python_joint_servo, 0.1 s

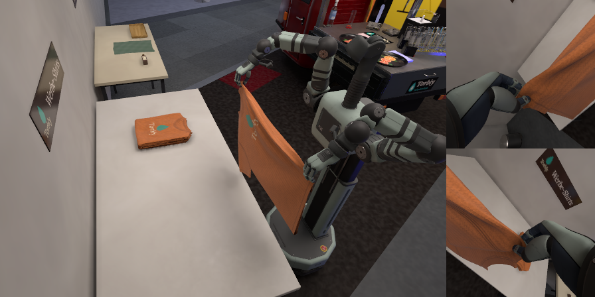R joints 170 -15 -48 106 -52 -33 4, 452 -308 529, -2 1 -100, 100 0 -2, 0, tips 12 37 102, 14 49 105, 2 48 104, -10 43 102. L joints 171 49 45 102 76 -25 -45, 451 316 533, -2 0 -100, -100 0 2, 0, tips 16 -36 103, 21 -49 105, 3 -48 105, -11 -44 103. Torso joints 837. Base. Camera 952 778 1196, -26 -68 -68, -95 32 5
right.servo_j([2.960, -0.261, -0.839, 1.857, -0.905, -0.569, 0.062])
right.gripper.move(0.000)
right.move_thumb(0.012, 0.037, 0.102)
right.move_index(0.014, 0.049, 0.105)
right.move_middle(0.002, 0.048, 0.104)
right.move_ring(-0.010, 0.043, 0.102)
left.servo_j([2.976, 0.861, 0.788, 1.781, 1.322, -0.433, -0.793])
left.gripper.move(0.000)
left.move_thumb(0.016, -0.036, 0.103)
left.move_index(0.021, -0.049, 0.105)
left.move_middle(0.003, -0.048, 0.105)
left.move_ring(-0.011, -0.044, 0.103)
torso.move(0.837)
base.move(0.000, 0.000, 0.000)

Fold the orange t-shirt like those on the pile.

right.move_thumb(0.017, 0.059, 0.090)
right.move_index(0.017, 0.031, 0.097)
right.move_middle(0.003, 0.041, 0.101)
left.move_thumb(0.017, -0.060, 0.089)
left.move_index(0.016, -0.031, 0.098)
left.move_middle(0.004, -0.040, 0.101)
left.move_ring(-0.011, -0.043, 0.102)
